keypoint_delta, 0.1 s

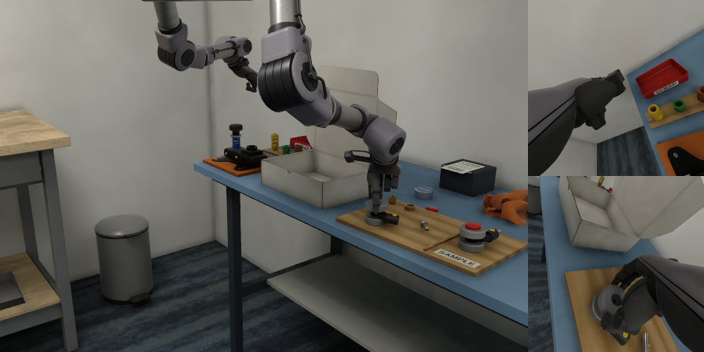R 278 479 1288, 3 100 0, 18 -1 98, 52, tips 15 13 124, 24 81 126, 5 81 125, -12 42 56, -28 40 51. L -48 336 2034, 0 100 0, -69 0 -73, 0, tips 55 -91 68, 30 -143 97, 5 -40 64, -20 -145 97, -44 -122 85. Base. Camera 1342, 0 30 95, 100 1 0

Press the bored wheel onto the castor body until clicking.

R500485497499500494501500504t500498500i500502500m500502500r500499501l500500500 L500500500t500500500i500500498m500500500r500500500l500500500 B500500500
